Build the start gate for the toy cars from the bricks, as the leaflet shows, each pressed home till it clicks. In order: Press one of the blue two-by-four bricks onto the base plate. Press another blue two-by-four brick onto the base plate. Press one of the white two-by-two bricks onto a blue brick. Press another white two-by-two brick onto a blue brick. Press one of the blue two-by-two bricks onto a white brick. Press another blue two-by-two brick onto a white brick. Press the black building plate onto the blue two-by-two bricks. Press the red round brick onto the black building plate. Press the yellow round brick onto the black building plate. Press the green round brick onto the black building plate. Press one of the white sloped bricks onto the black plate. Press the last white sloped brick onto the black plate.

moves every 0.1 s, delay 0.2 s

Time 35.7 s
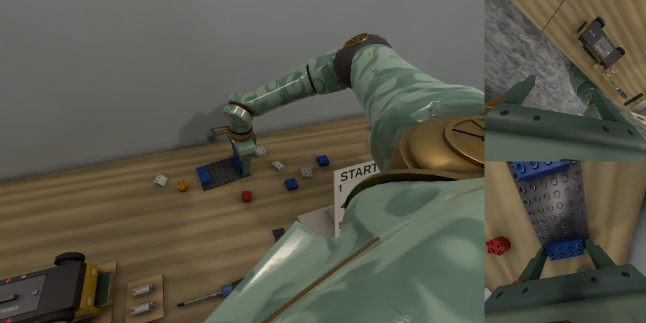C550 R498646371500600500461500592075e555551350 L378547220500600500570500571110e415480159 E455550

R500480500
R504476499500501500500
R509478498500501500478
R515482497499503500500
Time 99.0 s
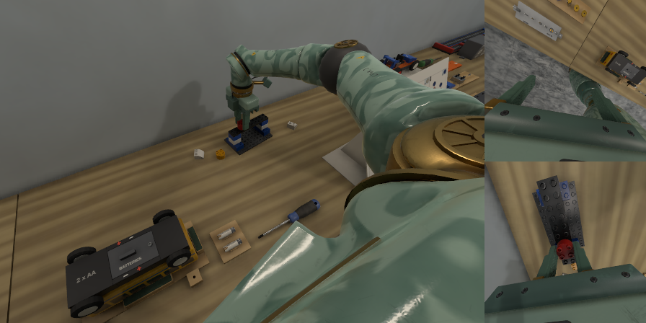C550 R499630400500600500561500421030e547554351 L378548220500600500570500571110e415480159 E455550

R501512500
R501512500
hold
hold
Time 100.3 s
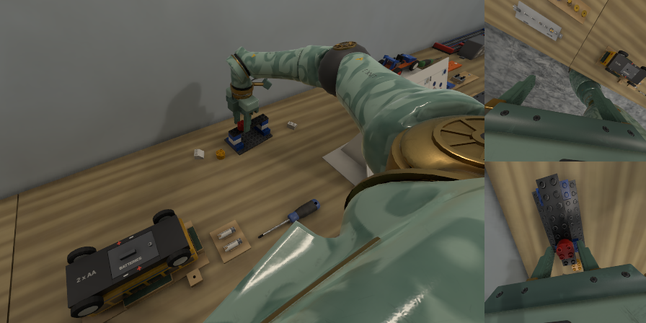C550 R499630400500600500561500421044e548553351 L378548220500600500570500571110e415480159 E455550

R496478495500500500510
R492485490500501500500
R487493484
R482501478500502500500
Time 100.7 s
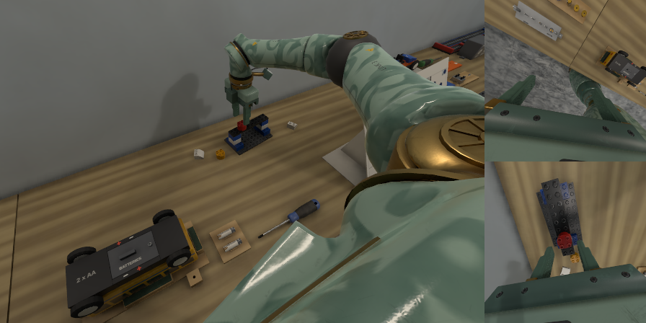C550 R498621399500600501561501421054e551549351 L378548220500600500570500571110e415480159 E455550

R479508474500502500500
R479514474499502500500
R481518477499502500500
R485522481500502500500
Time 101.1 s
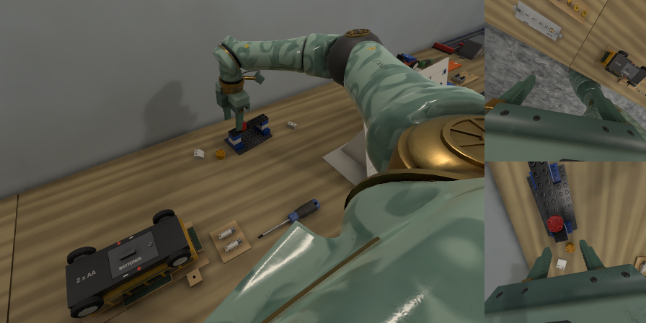C550 R490622389500600501559501419054e549551351 L378548220500600500570500571110e415480159 E455550

R489523486500502500500
R494520491
R497516495500501500500
R499511498
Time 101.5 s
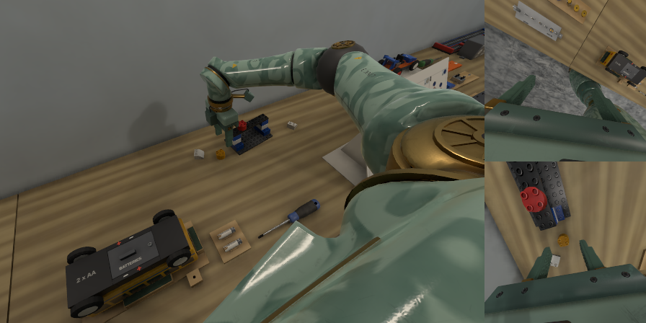C550 R484632381500600500556500417054e545556350 L378548220500600500570500571110e415480159 E455550

R500507500
hold
hold
R501500499
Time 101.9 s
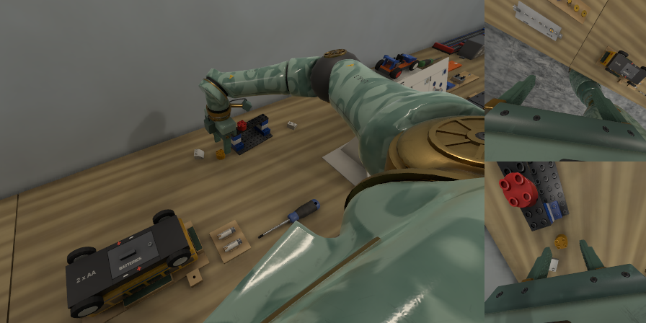C550 R483636381500600500556500417054e544558350 L378548220500600500570500571110e415480159 E455550

hold
hold
hold
R495506503500499501500
R491512505500498501500
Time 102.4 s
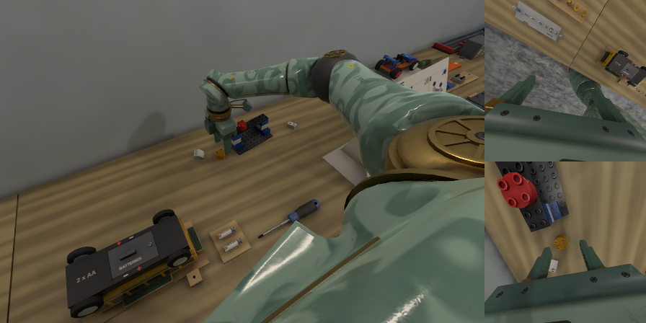C550 R483636381500600500556500417054e544558350 L378548220500600500570500571110e415480159 E455550

R493517504500498500500
R497519502500498500500
R499518500
R500514499
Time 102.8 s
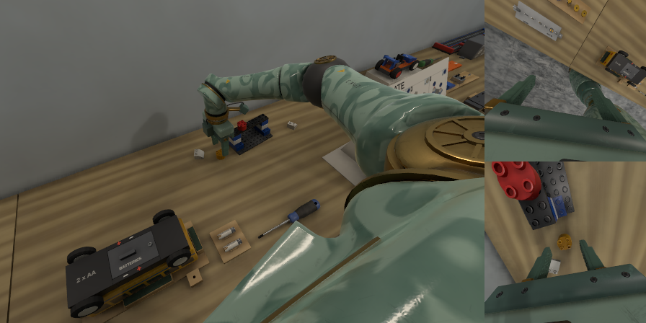C550 R481642382500600500558500418054e539562349 L378548220500600500570500571110e415480159 E455550

R500510499
R501507500
hold
hold
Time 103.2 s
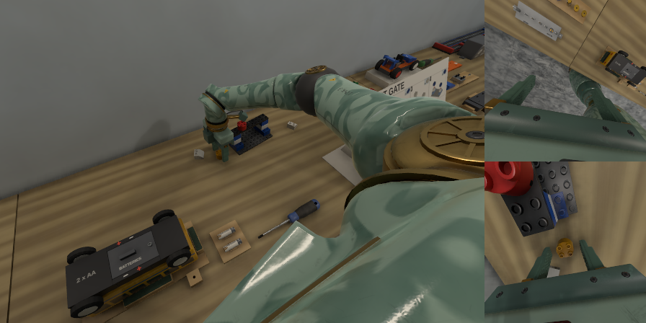C550 R480648382500600500558500419054e537565348 L378548220500600500570500571110e415480159 E455550

R500500500500500500460
R500500500500500500460
R500500499500500500460
R500499500500500500490
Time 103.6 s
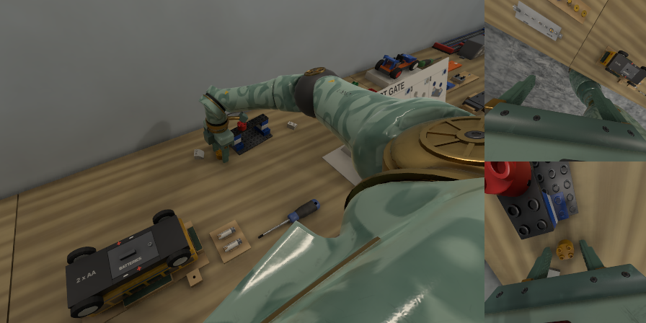C550 R480649382500600500558500419037e537565348 L378548220500600500570500571110e415480159 E455550

R500499500500500500490
R500500500500500500490
hold
hold
hold
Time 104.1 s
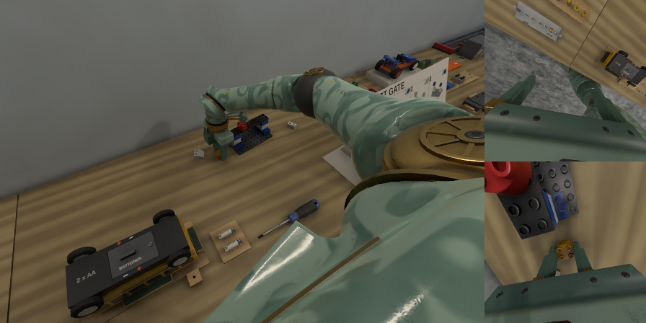C550 R480649382500600500558500419030e537565348 L378548220500600500570500571110e415480159 E455550

hold
R501488500
R501476500
R503468502
R506466505500499500500
R510465509
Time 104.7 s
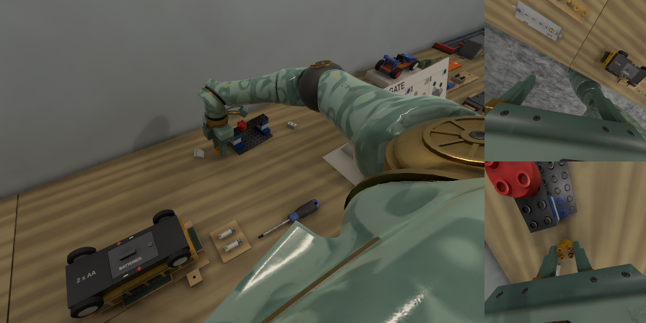C550 R481640383500600500558501419030e540560349 L378548220500600500570500571110e415480159 E455550

R513467512e511479505
R519467517500499500500
R524467522500498500500
R527471525
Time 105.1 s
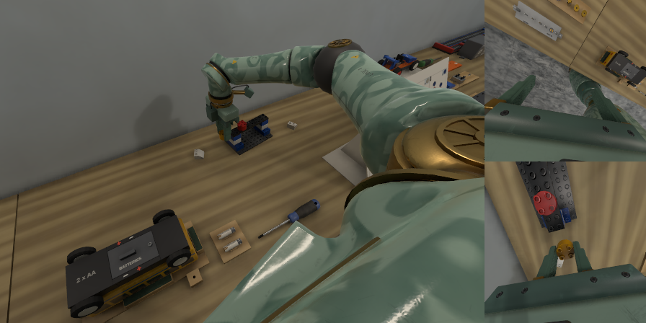C550 R486627387499600500559501419030e545553351 L378548220500600500570500571110e415480159 E455550

R528475525500499499500
R526481524500499499500
R523488522
R520497518500499500500
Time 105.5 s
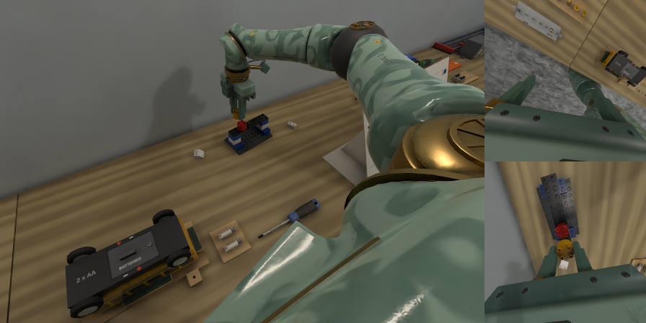C550 R499614399500600500561500421030e552546351 L378548220500600500570500571110e415480159 E455550

R515506513
R510515508
R505521503
R501519501
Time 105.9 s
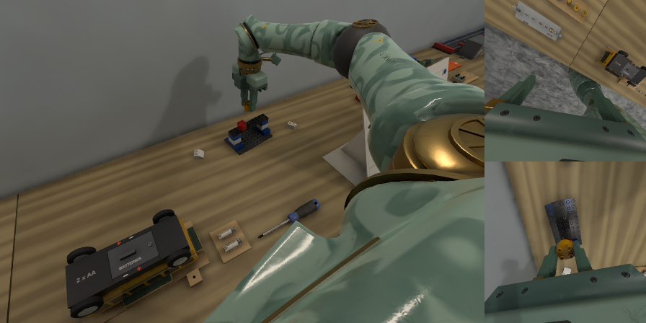C550 R505615405500600500562500421030e552546351 L378548220500600500570500571110e415480159 E455550

R500514500
R500510500
R500507500
hold
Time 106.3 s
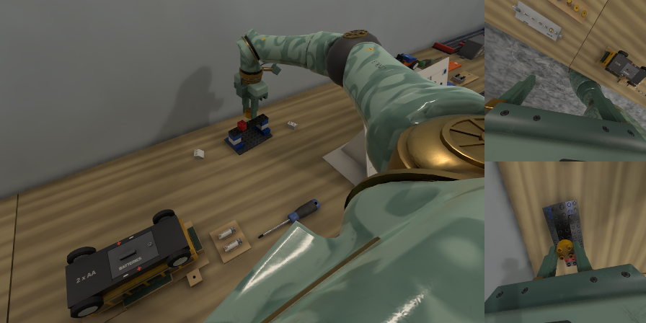C550 R506623406500600500562500421030e550550351 L378548220500600500570500571110e415480159 E455550

hold
hold
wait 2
R501501499
R502503498
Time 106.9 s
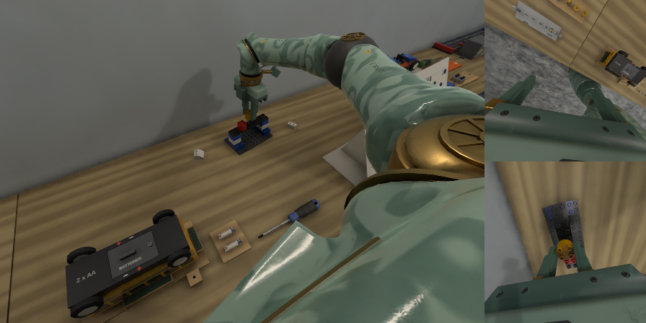C550 R506624406500600500562500421030e549551351 L378548220500600500570500571110e415480159 E455550

R502505499
R501507499
R499508499
R498507499
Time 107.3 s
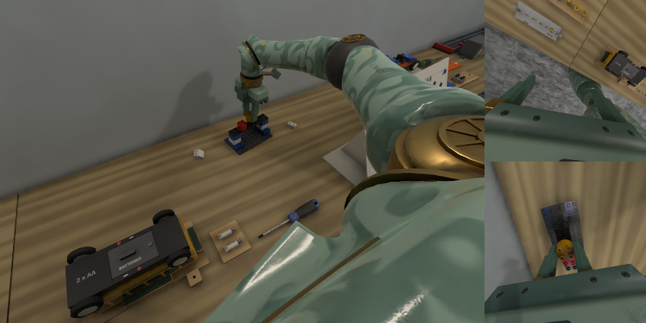C550 R506627405500600500562500421030e550552351 L378548220500600500570500571110e415480159 E455550

R499504499
R499503499
R500502499
R500502499
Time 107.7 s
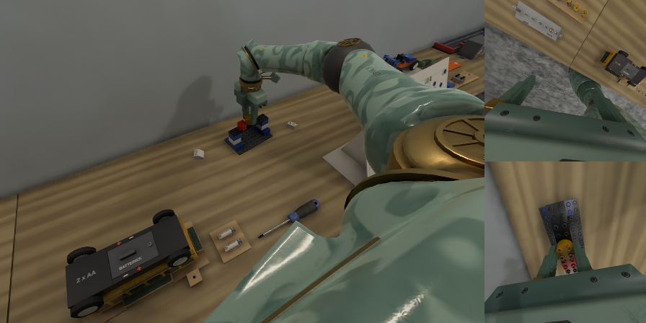C550 R506629405500600500562500422030e549553351 L378548220500600500570500571110e415480159 E455550

R500502500
R500503500
R500506500
R501509500
